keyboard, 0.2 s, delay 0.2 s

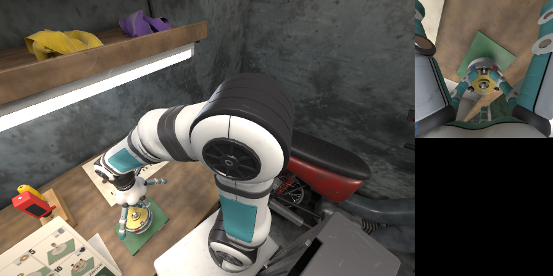R -257 625 266, 0 100 0, 45 0 -89, 154, tips 0 -118 127, 112 -36 129, 12 16 148, -69 95 130, -18 -7 148. Base. Camera 730, 0 71 70, 100 0 0

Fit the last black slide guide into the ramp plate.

> d1 r12 w6 middle 0 0 -1 little 0 0 -1
